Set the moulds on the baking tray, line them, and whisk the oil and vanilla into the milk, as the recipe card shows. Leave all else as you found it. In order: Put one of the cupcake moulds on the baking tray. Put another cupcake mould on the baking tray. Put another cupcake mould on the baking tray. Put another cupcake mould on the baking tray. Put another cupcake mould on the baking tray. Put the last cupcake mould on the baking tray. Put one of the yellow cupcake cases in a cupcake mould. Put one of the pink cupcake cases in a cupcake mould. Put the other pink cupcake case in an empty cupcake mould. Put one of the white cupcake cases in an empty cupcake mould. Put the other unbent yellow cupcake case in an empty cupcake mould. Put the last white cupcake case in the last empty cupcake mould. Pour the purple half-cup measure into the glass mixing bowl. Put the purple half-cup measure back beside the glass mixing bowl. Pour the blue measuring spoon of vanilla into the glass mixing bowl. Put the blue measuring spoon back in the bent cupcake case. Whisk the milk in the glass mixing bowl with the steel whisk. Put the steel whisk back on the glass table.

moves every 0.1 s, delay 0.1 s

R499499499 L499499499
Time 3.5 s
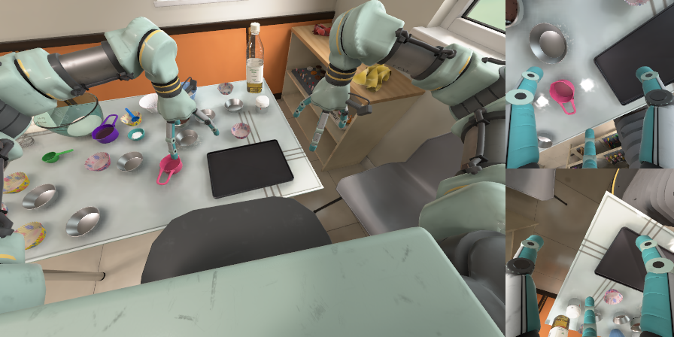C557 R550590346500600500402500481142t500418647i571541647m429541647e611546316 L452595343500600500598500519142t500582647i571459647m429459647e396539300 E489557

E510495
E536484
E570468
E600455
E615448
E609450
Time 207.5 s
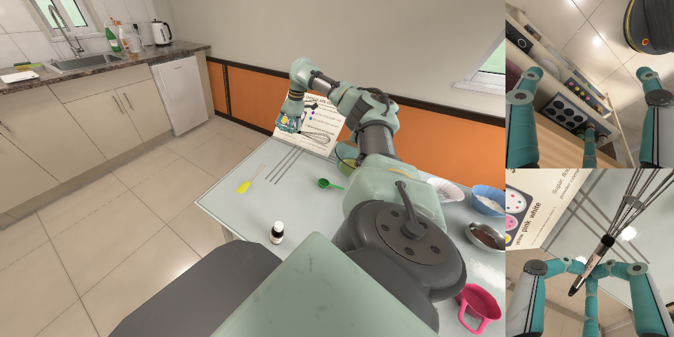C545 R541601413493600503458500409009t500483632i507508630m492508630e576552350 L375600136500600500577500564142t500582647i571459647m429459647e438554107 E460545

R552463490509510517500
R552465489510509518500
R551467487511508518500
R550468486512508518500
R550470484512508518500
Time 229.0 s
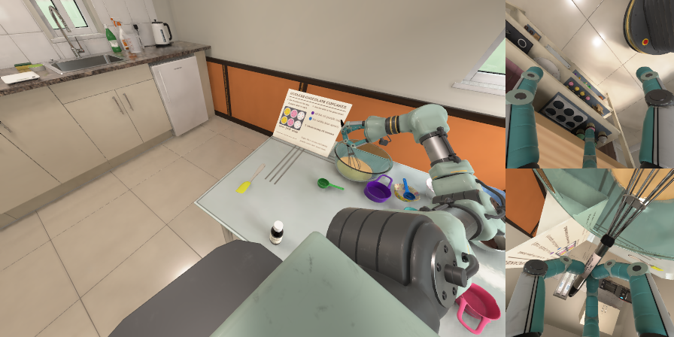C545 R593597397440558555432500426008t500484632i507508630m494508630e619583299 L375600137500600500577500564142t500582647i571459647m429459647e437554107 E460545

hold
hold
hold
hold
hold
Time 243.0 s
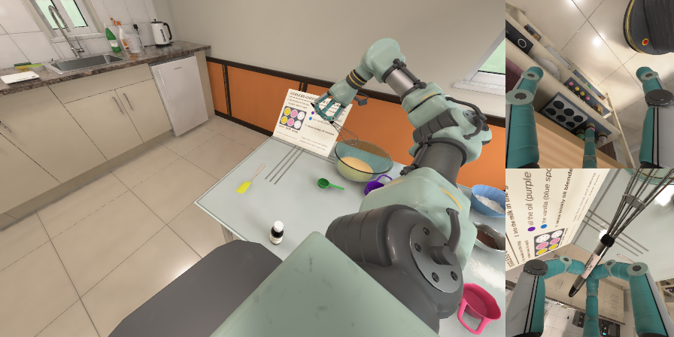C545 R566582408464590524444500417008t500484632i507508630m494508630e608551328 L375600137500600500577500564142t500582647i571459647m429459647e437554107 E460545

R450529511489492482500
R450530510490491482500e447484537
R449532508491491482500e442486536
R453537506493492484500
R458542505494492487500
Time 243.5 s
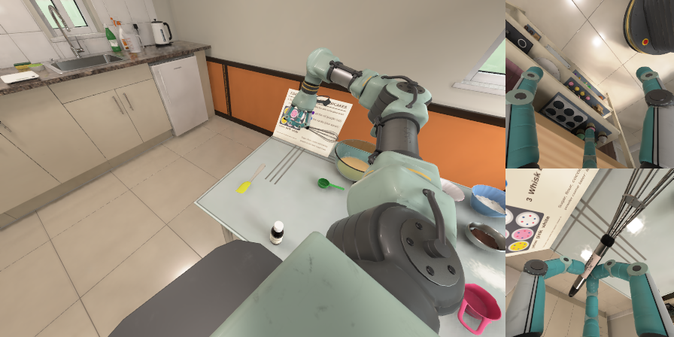C545 R544597412488599506456500410008t500484632i507508630m494508630e586543345 L375600136500600500577500564142t500582647i571459647m429459647e438554107 E460545

R464549504495493489500
R466552503497493491500
R474552502498494493500
R482550501499496496500
R492543500
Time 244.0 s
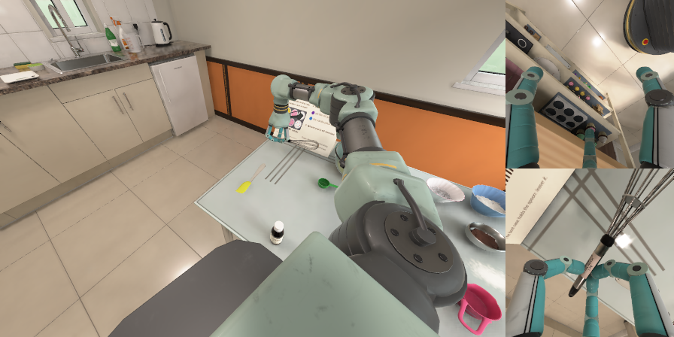C545 R530619414504600498466500406008t500484632i507508630m494508630e564549355 L375600136500600500577500564142t500582647i571459647m429459647e438554107 E460545

R497536499
R500526499
R500519500t500507497i496495497m503495497
R500510500t500502499i498498499m501498499
Rt500499500i501500500m499500500
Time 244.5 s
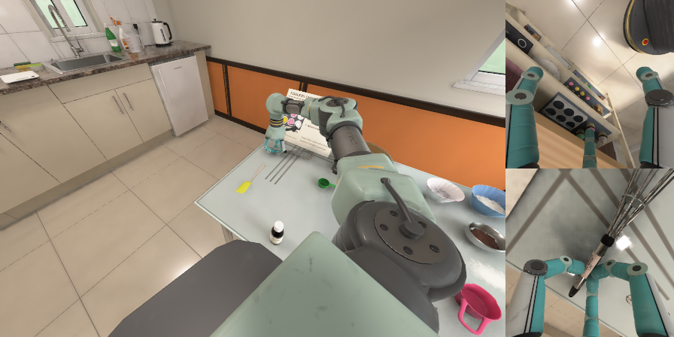C545 R528634414504600498466500406009t500483633i507508631m494508630e559557356 L375600136500600500577500564142t500582647i571459647m429459647e438554107 E460545

Rt500498500i502501500m498501500
Rt500497500i503502500m497502500
Rt500496500i504502500m496502500
Rt500489501i514506501m487506501
R501499499t500492500i513505501m486505502
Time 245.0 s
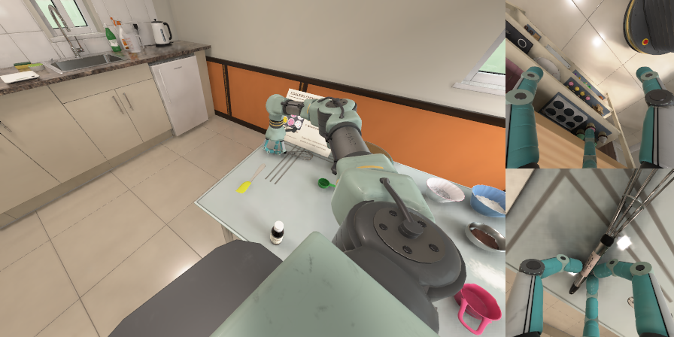C545 R528634414504600498466500406018t500478633i511510631m490510630e559557356 L375600136500600500577500564142t500582647i571459647m429459647e438554107 E460545

Ri511503502m489503502
Rt500500499m494501501
hold
hold
hold
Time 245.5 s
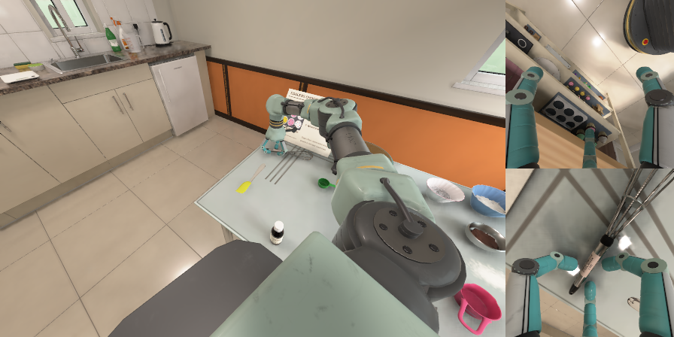C545 R528634414504600498466500406039t500472633i523514633m477514632e559557356 L375600136500600500577500564142t500582647i571459647m429459647e438554107 E460545

hold
R501498499
hold
hold
R501499499
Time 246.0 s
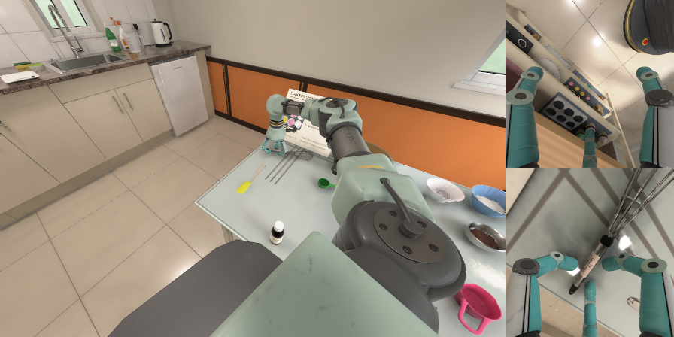C545 R528634414504600498466500406039t500472633i524514633m476514632e559557356 L375600136500600500577500564142t500582647i571459647m429459647e438554107 E460545

hold
hold
R501490499e499491501
R501479499e501486501
R500466499e505481500
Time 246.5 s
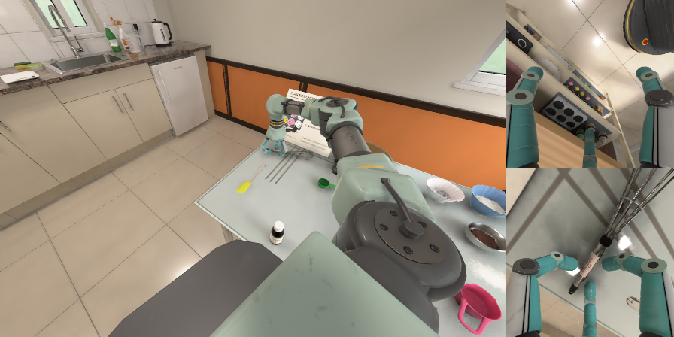C545 R528633414504600498466500406039t500472633i524514633m476514632e559557356 L375601136500600500577500564142t500582647i571459647m429459647e438554107 E460545

R500458499t500496500i504502500m496501500
R501450499t500495502i505503501m495502502
R501443499t500497500i503502499m497501500
R501439499t500496505i508505509m492505510
R501440499t500490511i507504510m493504510
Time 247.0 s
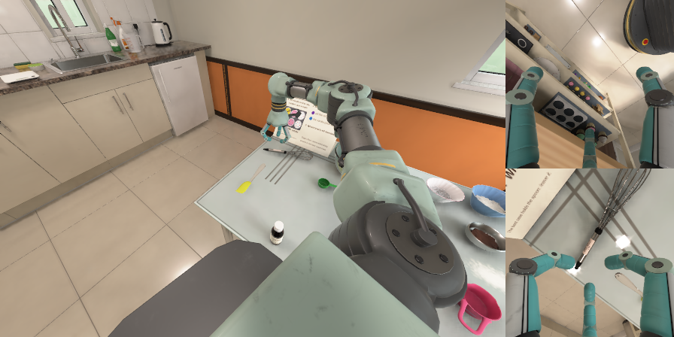C545 R528613414504600499466500406048t500468633i528516633m472516633e562547355 L375600136500600500577500564142t500582647i571459647m429459647e438554107 E460545

R500457499t500490511i508504510m492505510
R500478499i504502505
Rt500496503
R501499500t500499500
hold
